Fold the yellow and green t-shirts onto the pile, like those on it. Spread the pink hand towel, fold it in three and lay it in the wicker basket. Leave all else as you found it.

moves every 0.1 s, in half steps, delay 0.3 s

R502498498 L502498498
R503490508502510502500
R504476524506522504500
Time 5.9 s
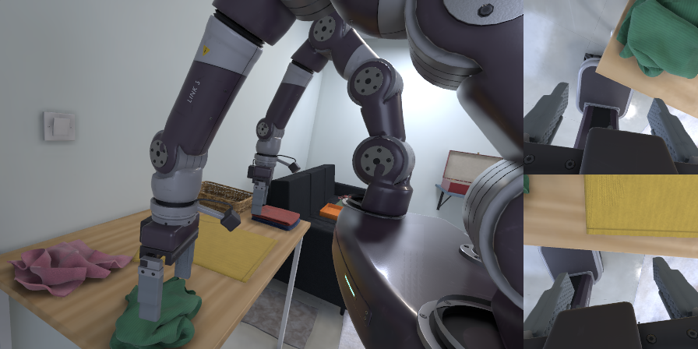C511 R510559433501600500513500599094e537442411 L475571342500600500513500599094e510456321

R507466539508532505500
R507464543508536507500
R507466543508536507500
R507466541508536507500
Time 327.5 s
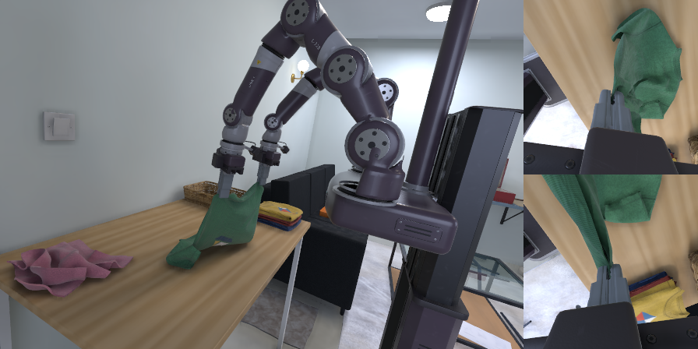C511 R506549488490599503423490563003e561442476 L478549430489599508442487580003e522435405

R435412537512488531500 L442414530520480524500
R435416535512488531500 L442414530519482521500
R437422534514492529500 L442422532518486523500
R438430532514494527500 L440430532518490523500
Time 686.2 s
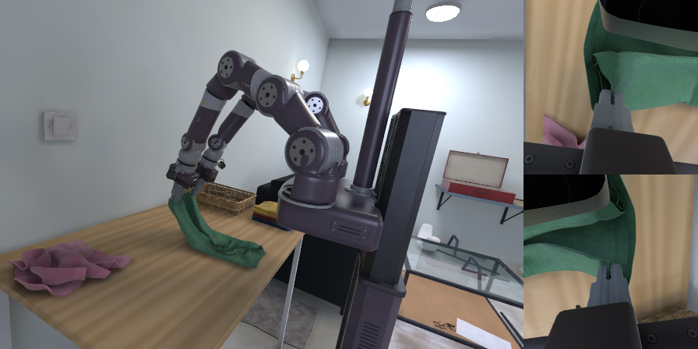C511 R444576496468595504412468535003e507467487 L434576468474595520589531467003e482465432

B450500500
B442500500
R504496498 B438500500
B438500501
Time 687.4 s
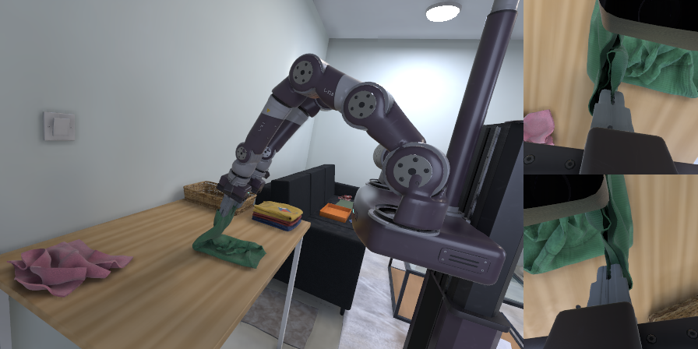C511 R492575477467594504412468535003e553467469 L482576450474594520589532467003e529465414

hold
hold
hold
hold
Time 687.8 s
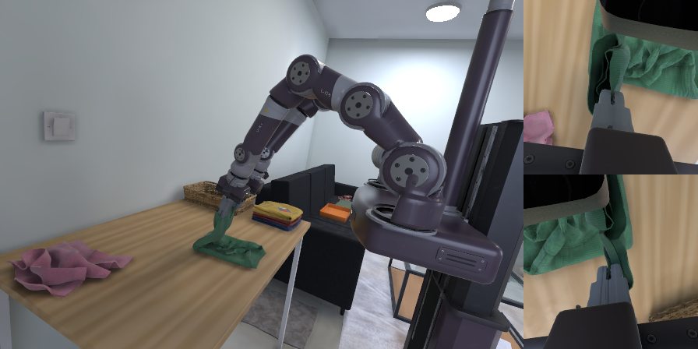C511 R490576478468595504412469535003e553467469 L480576450474595520589531467003e529465414

hold
hold
hold
hold
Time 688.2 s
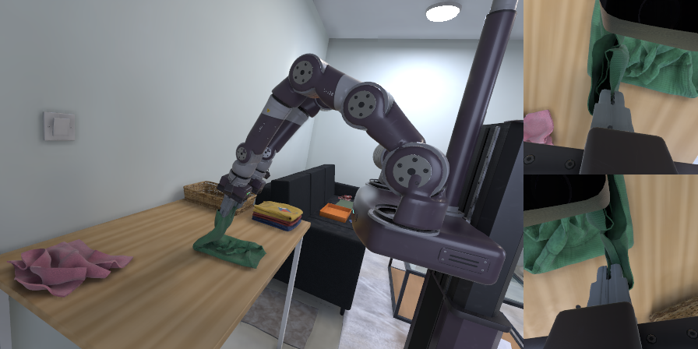C511 R491576478468595504412468535003e553467469 L481576450474595520589531467003e529465414

hold
hold
R525516492501500510500 L527514492508500507500
R549532486501500520500 L551532484513500515500
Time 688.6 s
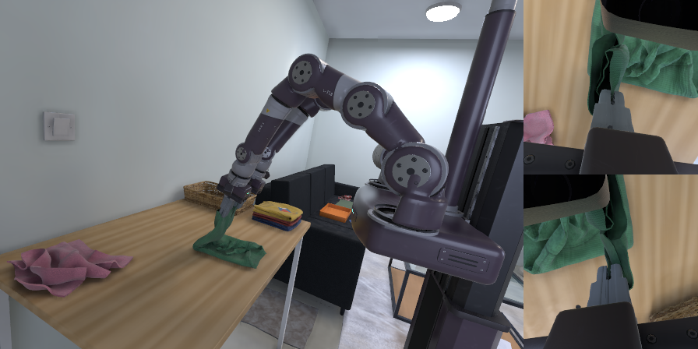C511 R491576478468595504412468535003e553467469 L481576450474595520589531467003e529465414

R562544480502500526500 L562544476517500519500
R560550478502500528500 L562550478519502521500
R554558480500500528500 L554558480521500520500
R547562481500500526500 L545562481519500517500
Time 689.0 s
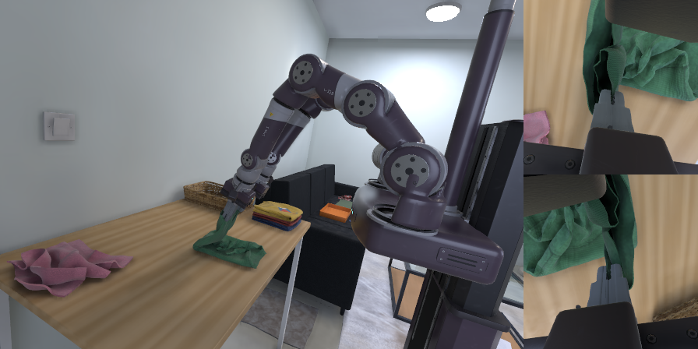C511 R497580476459591505415460535003e555468468 L487581448468591525587539469003e531466415

R539560485500500524500 L539560485519500517500
R535556486500500524500 L533554486517502517500
R529548490500500522500 L527548490515502515500
R523542492501500518500 L523542492513500513500
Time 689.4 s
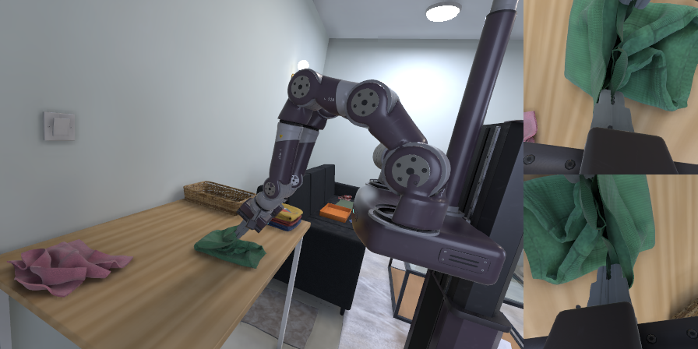C511 R507593472443582505424445534003e554479467 L498593444456582537581554475003e529478419

R516534495501498514500 L517534493509500511500
R512526495501498510500 L510526495508500507500
R506512498 L506514496504500504500
R504504498500500502500 L504504498502500502500
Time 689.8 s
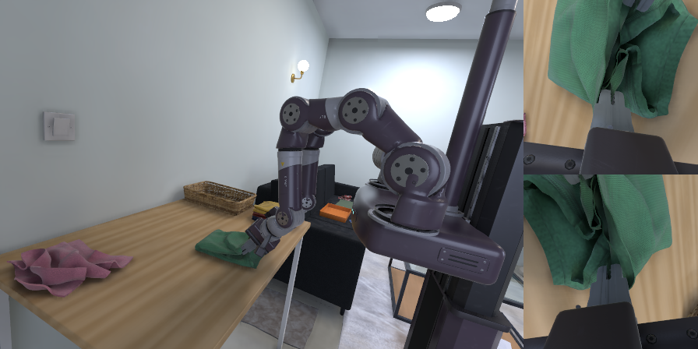C511 R512602470433574505431436534003e552490466 L502602443449574544575563480003e528490421

hold
hold
hold
hold
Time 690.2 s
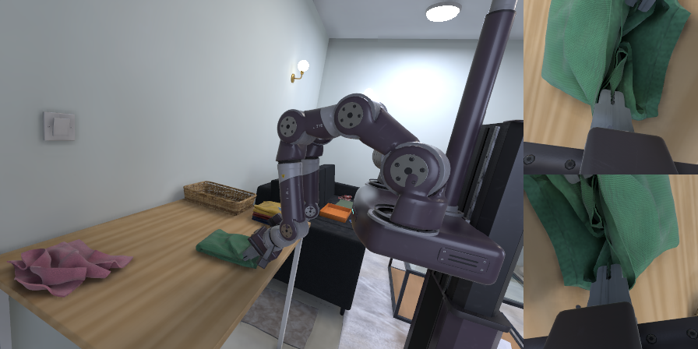C511 R514606470430571505434433534003e552496466 L504606442447571546573566482003e528496422

R498498500
hold
R500500500
hold
hold
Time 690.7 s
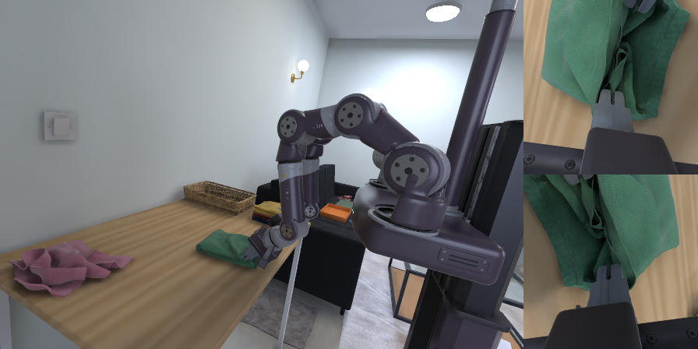C511 R513606470430571505434433534003e552496467 L504606442447571546573566482003e528496422

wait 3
R508498497500500506500 L508498495504500502500
R516496495499500508500 L515498493506500504500
R521498493499500510500 L519498491508500507500
R519498493501500510500 L519498493508500507500
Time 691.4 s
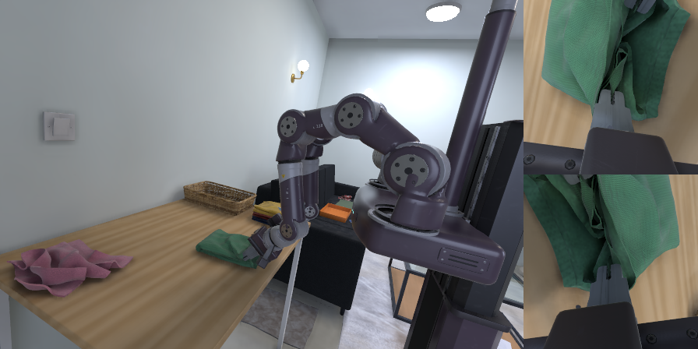C511 R513606470429571505434432534003e552497467 L504606442447571547573566482003e528497422

R512498495 L514500495506500504500
hold
R500498498
hold
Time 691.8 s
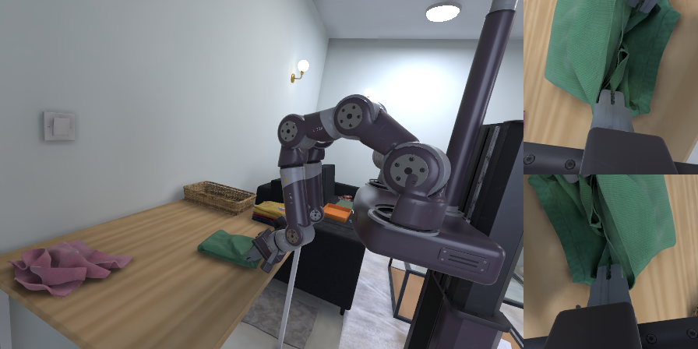C511 R516606469425566504439429534003e553499466 L507606441444567550570570485003e528500422

hold
hold
hold
hold
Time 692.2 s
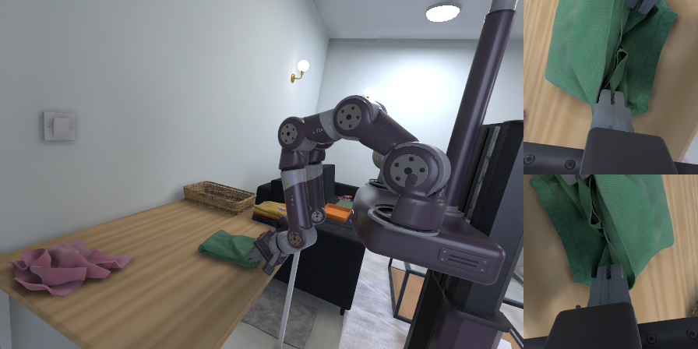C511 R517606468425566505439428534003e553499465 L508606441444566550570570486003e529501422

hold
R502496498500500500517 L502496498500500500517
R504494498 L504492498
R508492497 L506492496
R512494495498500502500 L512494495500502500500
R519494493498500500500 L519494491500502498500
R525492492498498496500 L525492490498502496500
R529486488498498494500 L529486488498500494500
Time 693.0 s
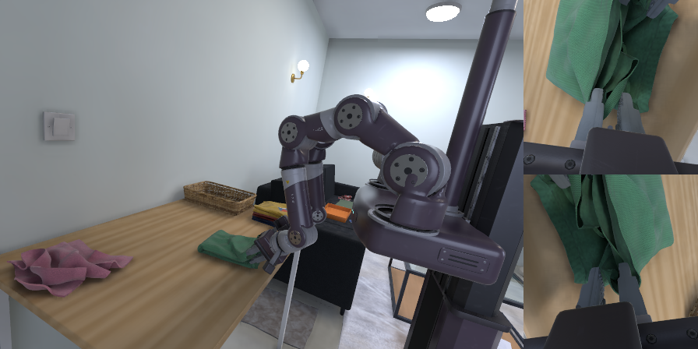C511 R518605468425566505439428534020e553499465 L508605440444566550570570486020e529500422

R531482488497500492500 L531482488497500492500
R523470492497500486500 L523468492493502489500
R508456495499500482500 L510456497489502487500
R479444507501500482500 L481446507485500487500
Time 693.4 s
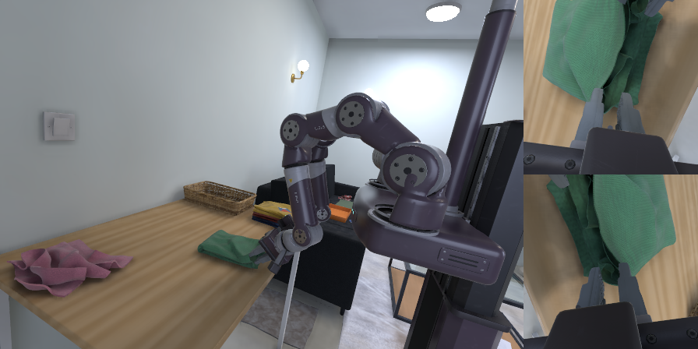C511 R523603466427568503437431534020e554495464 L513603438447568550572568485020e531496423

R459444515501500482500 L461446515485498489500
R465462514501500488500 L465462514488498493500
hold
R498496500
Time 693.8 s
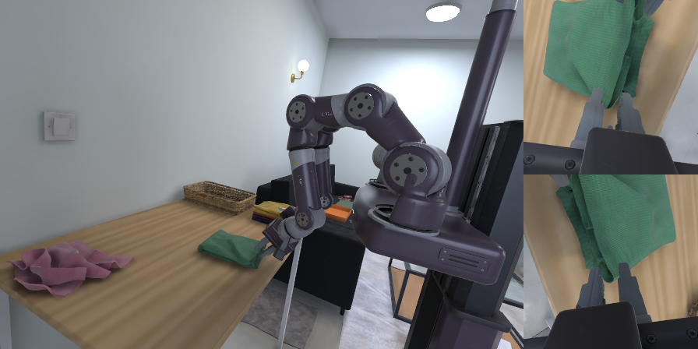C511 R522594466435576503429439535020e557479465 L513594438453577544578560479020e532479420

hold
hold
L502498500
R484502505500500494500 L481500509496500498500
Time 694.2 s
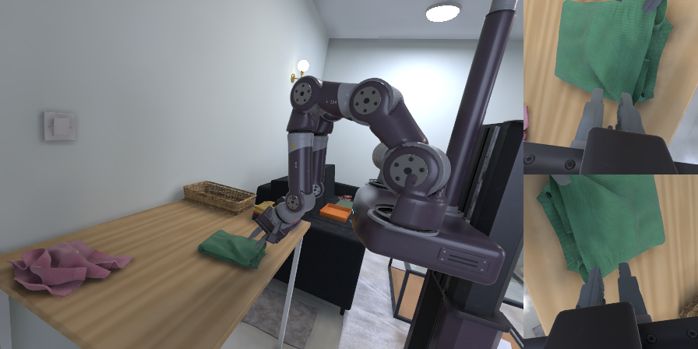C511 R519591468438579503427442535020e557476465 L509591440455579541579557477020e533476419

R451506516501502486500 L446506522489500491500
R424514525502502478500 L424514531483498487500
R418526528502502476500 L417524532481498485500
R430534527502500478500 L430534527483500487500
